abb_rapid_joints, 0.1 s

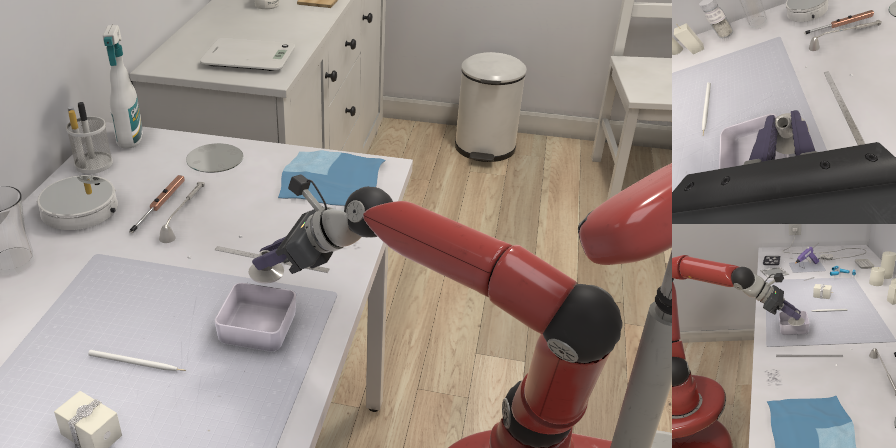R joints 73 -28 50 111 49 40 145, 536 -7 99, 80 -8 -59, -10 -100 0, 20. Torso joints 174. Camera 147 997 909, 21 -79 -57, -97 -25 -1
MoveAbsJ [73.0,-28.2,49.7,111.0,49.4,39.9,144.6], vmax, fine, tool0;
g_MoveTo 19.9;
Set_torso [173.7];

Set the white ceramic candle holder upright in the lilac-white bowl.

MoveAbsJ [72.6,-32.6,51.8,111.3,52.1,41.7,146.1], vmax, fine, tool0;
g_MoveTo 0.2;
Set_torso [174.7];
